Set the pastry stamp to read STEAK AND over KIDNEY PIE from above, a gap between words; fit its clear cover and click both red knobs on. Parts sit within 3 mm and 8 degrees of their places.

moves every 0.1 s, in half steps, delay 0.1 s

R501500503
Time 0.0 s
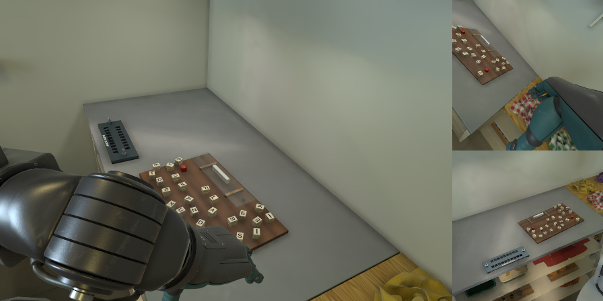C533 R497595312500600500573500568093t515490622i521603619m504605623r487605619l472601598e458552303

Rm500499500
Ri498500500m500485501r500493502l500498501
Ri496500500m500461494r500464501l501481507
Ri495500500m501443477r501442485l504457503
Rm502449466r503439464l509440482
Rm502471471r504462462l509452467
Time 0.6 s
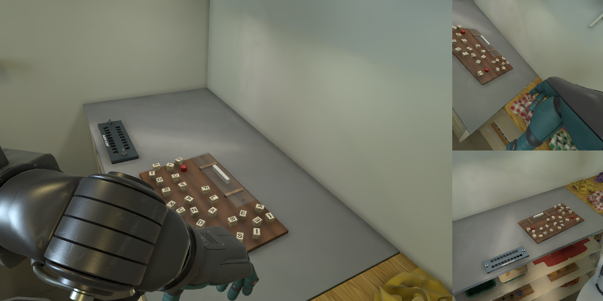C533 R497595312500600500573500568075t515490622i517603619m505555611r487558615l474570605e458552303

Rm501489484r503484472
Rm501497493r501497490l502495487
Rr500499494l502498494
R498498504495500496500t500504500i499497501
R498498505487500490500t500508500i499494502
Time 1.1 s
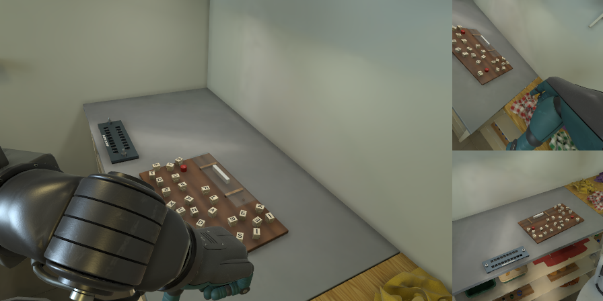C533 R497595312501600500573500568065t515490622i516603619m506536587r491532580l481533572e458552303

R504500530483494484500t500510500i500491503
R513502568482484481500t500511500i500490503r500500499
R522508602485476484500t500511500i500490502
R529514625491470491500t500511500i500490502
R532524633497466497500t500510500i500489501
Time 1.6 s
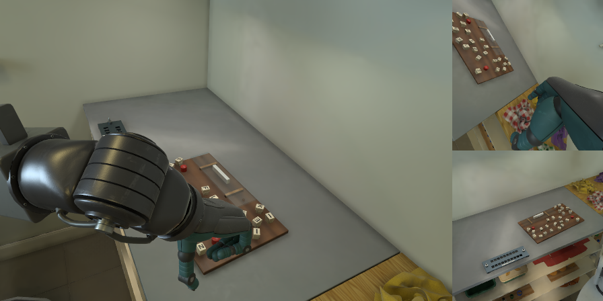C533 R500596327515598488564500577042t515506622i515589622m507536587r491532578l482532571e455553317

R530532632499466497500t500507500i500489501
R528544627499468497500t500506500i500489500
R528556622501468498500t500504500i500490500
R529568616501470498500t500505500
R527580609501472498500t500506500
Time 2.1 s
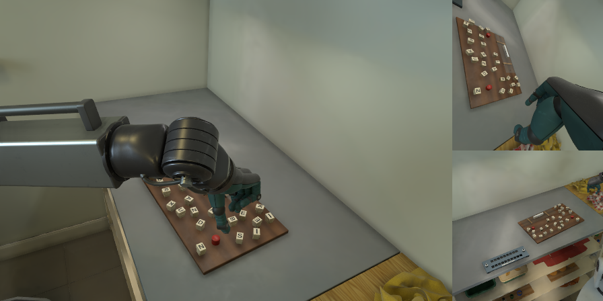C533 R508607361520598491538501592023t515516622i515573623m507536586r491532578l482532571e466561342

R524594601501474498500t500507500
R522602591501478498500t501511497i502484497m500499498r500499498l501500499
R518606576501482498500t500499500i499500500m499500500r500500499l501500500
R516602562501484498500t499500500i499503500m500500501
R511584544501488498500
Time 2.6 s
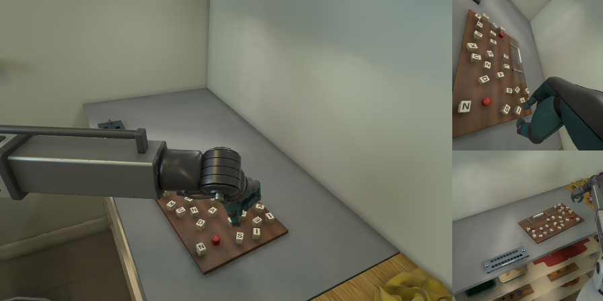C533 R514633384523597495518500598011t515524621i516565623m506536586r491531578l482532570e476582360

R506554529501494498500t500501500l500501501
R502528514
R500512504500498500500
hold
hold
